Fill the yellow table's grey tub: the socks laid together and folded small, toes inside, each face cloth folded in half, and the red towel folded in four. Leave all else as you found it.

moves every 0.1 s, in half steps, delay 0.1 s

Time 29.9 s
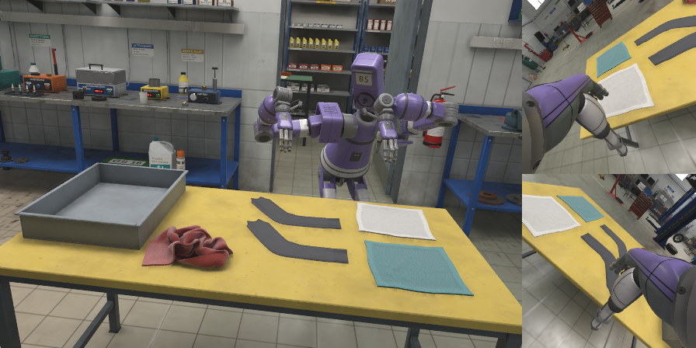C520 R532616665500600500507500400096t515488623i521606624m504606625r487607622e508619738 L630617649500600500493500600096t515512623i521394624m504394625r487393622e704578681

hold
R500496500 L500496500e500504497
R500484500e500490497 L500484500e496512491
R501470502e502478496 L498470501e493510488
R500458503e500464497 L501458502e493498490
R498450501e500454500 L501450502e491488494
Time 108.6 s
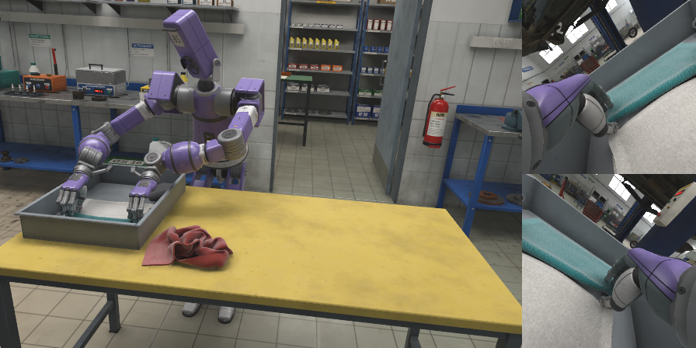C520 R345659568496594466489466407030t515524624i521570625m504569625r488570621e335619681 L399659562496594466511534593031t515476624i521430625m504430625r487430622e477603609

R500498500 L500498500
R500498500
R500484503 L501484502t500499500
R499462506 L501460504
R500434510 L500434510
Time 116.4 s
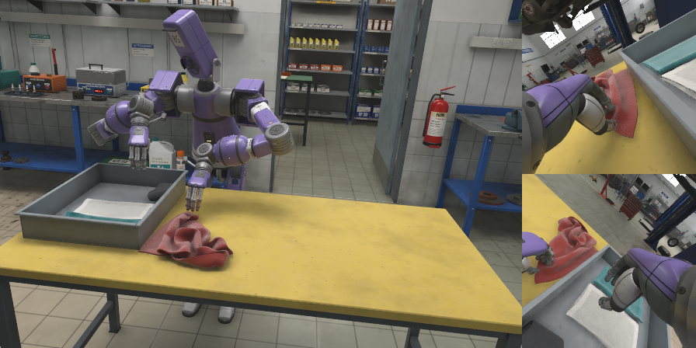C520 R400621590500600495512495401033t515522624i521571625m504571625r488571621e342609656 L443654585490596474497526597022t515472624i521435625m504435625r487437622e519595610

L514474499521470492500e476484488
L513478500520472493500
L510480500517478492500
L507486500512484493500
L504492499
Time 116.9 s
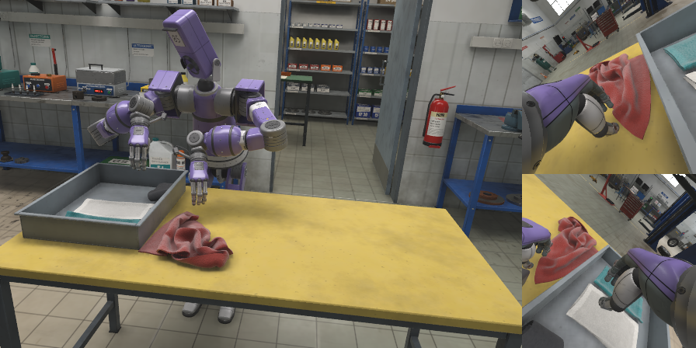C520 R400621590500600495512495401033t515522624i521571625m504571625r488571621e342609656 L447648585501599490475510596033t515477624i521430626m504429625r487429622e514592608

L503498500502498499500
hold
L500500500
L499502498500498500500
L495506496500492500500
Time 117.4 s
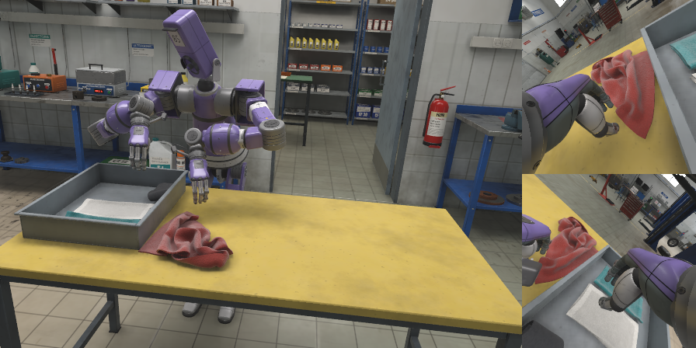C520 R400620590500600495512495401033t515522624i521571625m504571625r488571621e342609656 L447647585503600492472509596033t515477624i521430626m504429625r487429622e514592608

L489512496501486502500
L484518495504478502500
L480524493504472502500e455518494
L478526491503470500500e448506491
L480526493503470500500e451500492
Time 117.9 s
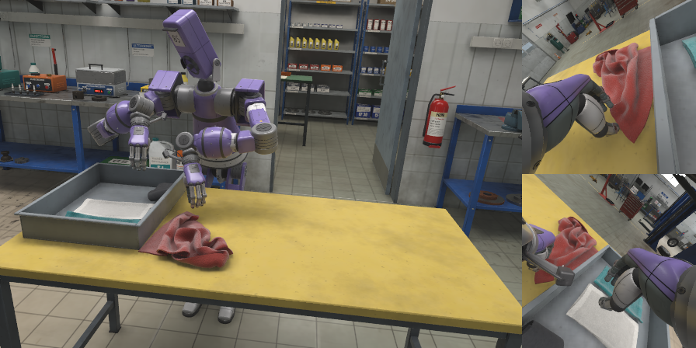C520 R400621590500600495512495401033t515522624i521571625m504571625r488571621e342609656 L443653584503600495453506588033t515477624i521430626m504429625r487429622e504595606

L484530495501476502500e461498495
L488538494501484502500e468498497
L494538495501492502500e480504500
L497534500
L501520502
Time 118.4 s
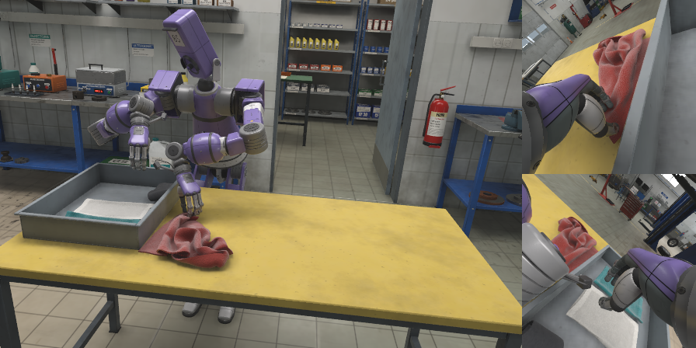C520 R400621590500600495512495401033t515522624i521571625m504571625r488571621e342609656 L440662583502600497441504581033t515477624i521430626m504429625r487429622e497596606

hold
L500506500
Li500500499
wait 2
Lt501500501i500499500
Lt501498500i500501500m500503500r500504500
Lt501496500i500503500m500505500r500506500
Lt501495500r500506500
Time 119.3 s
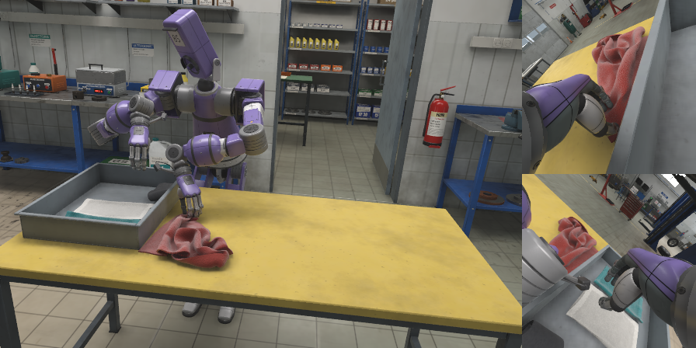C520 R400620591500600495512495401033t515522624i521571625m504571625r488571621e342609656 L440662583502600497441504581030t515476624i521431625m504432625r487432622e497596606

Li500503500m500505500r500506500
Lt500496500i500503500m500505500r500506500
Lt500496500r500506500
Lt500496500i500503500m500505500r500506499
Lt500496500i500503500m500504500r500506499
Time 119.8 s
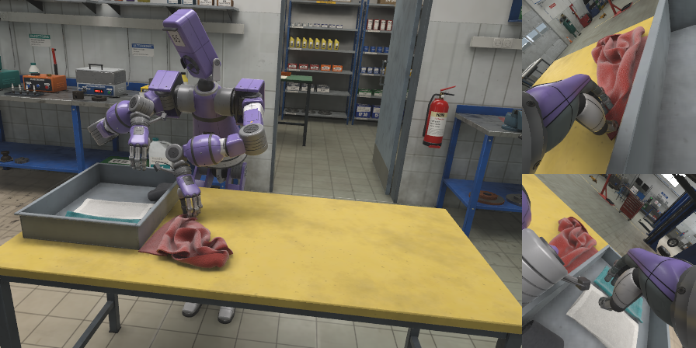C520 R400620591500600495512495401033t515522624i521571625m504571625r488571621e342609656 L440662583502600497441504581019t515471624i521435625m504439625r487441622e497596606

Lt500496500m500504500r500506500
Lt500495500i500503500m500504500r500505500
Lt501495500i500503500m500504500r500505500
Lt501495500i500503500m500504500r500506500
Lt501494500i500503501m500505501r500505500
